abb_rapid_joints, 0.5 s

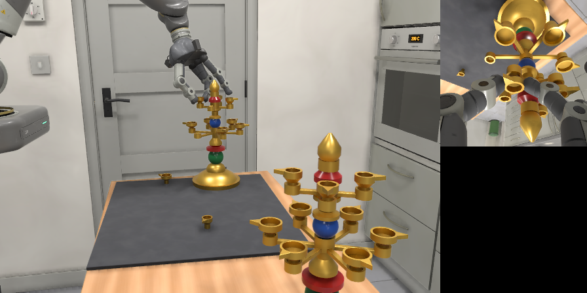R joints -23 22 4 100 -47 65 -15, 607 160 281, 26 -29 -92, 76 65 0, 20, tips 0 -22 176, 30 95 176, 0 22 178, -30 95 176. Torso joints 841. Base. Camera 616 -1077 438, 4 97 -25, 100 -5 -2
MoveAbsJ [-23.5,21.7,4.2,100.5,-47.1,65.4,-14.7], vmax, fine, tool0;
g_MoveTo 20.3;
Set_thumb [0.0,-22.0,176.0];
Set_index [30.3,94.7,176.0];
Set_middle [0.0,21.6,178.4];
Set_ring [-30.3,95.3,175.8];
Set_torso [841.0];
Set_base [0.0,0.0,0.0];

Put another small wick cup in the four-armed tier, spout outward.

MoveAbsJ [-23.5,21.8,4.2,100.5,-47.1,65.4,-14.6], vmax, fine, tool0;
g_MoveTo 34.3;
Set_thumb [0.0,-31.0,176.3];
Set_index [30.3,103.7,172.0];
Set_middle [0.0,28.5,178.7];
Set_ring [-30.3,103.3,171.8];
